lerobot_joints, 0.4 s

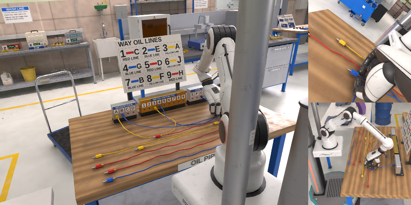R joints 29 45 81 -50 107 128, 481 -327 -2, -1 -4 -100, -100 8 0, 2, tips 25 49 155, 25 84 156, 9 62 105, -14 57 94, -30 56 85. Torso joints 530. Base. Camera -311 472 590, 82 -41 -41, -47 -88 -6
{"j1.pos": 28.7, "j2.pos": 44.7, "j3.pos": 80.8, "j4.pos": -50.4, "j5.pos": 107.3, "j6.pos": 128.0, "grip.pos": 2, "thumb_x.pos": 24.6, "thumb_y.pos": 49.5, "thumb_z.pos": 154.5, "index_x.pos": 25.3, "index_y.pos": 83.9, "index_z.pos": 156.5, "middle_x.pos": 9.1, "middle_y.pos": 62.0, "middle_z.pos": 105.0, "ring_x.pos": -13.8, "ring_y.pos": 57.1, "ring_z.pos": 93.9, "little_x.pos": -30.0, "little_y.pos": 55.6, "little_z.pos": 84.7, "t1.pos": 530.0, "forward.pos": 0.0, "left.pos": 0.0, "turn_left.pos": 0.0}

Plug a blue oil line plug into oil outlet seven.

{"j1.pos": 28.7, "j2.pos": 44.6, "j3.pos": 80.7, "j4.pos": -50.4, "j5.pos": 107.3, "j6.pos": 128.0, "grip.pos": 0, "thumb_x.pos": 24.6, "thumb_y.pos": 53.4, "thumb_z.pos": 154.5, "index_x.pos": 26.4, "index_y.pos": 79.7, "index_z.pos": 157.1, "middle_x.pos": 9.1, "middle_y.pos": 62.2, "middle_z.pos": 105.1, "ring_x.pos": -14.6, "ring_y.pos": 57.0, "ring_z.pos": 94.0, "little_x.pos": -29.7, "little_y.pos": 55.6, "little_z.pos": 84.8, "t1.pos": 529.9, "forward.pos": 0.1, "left.pos": 0.1, "turn_left.pos": 0.0}
